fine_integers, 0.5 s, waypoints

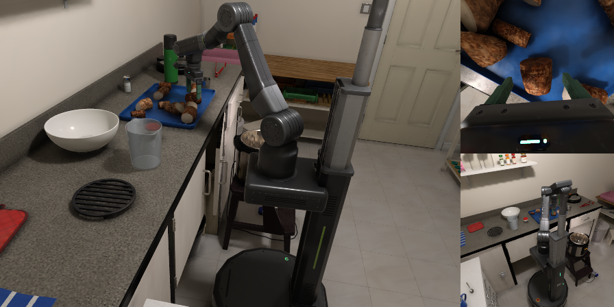R 476 -430 1046, 0 0 -100, 62 -79 0, 94. Base. Camera 154 1137 1640, 7 -86 -50, -99 -11 6
47557,-42973,104585,-29671,-10218,35,9383,0,0,0

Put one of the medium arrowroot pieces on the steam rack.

47530,-42981,101915,-29679,-10219,29,9383,2,-2,1
